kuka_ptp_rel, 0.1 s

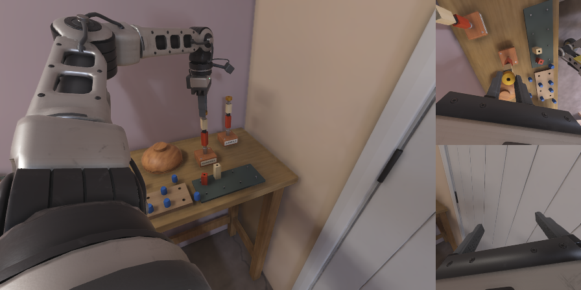R joints 8 47 63 134 -88 89 -26, 338 -377 380, 92 35 -18, 39 -81 43, 110. L joints -25 112 16 68 -68 88 -54, 390 588 210, 0 0 -100, -64 -77 0, 27. Torso joints 431. Base. Head 55 33. Camera 91 73 464, 48 68 -55, 82 -57 0

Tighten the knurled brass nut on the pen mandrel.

L: PTP_REL {A1 -0.17, A2 0.23, A3 0.03, A4 -0.04, A5 0.05, A6 0.06, A7 -0.08}
L: GRIP(18.5)
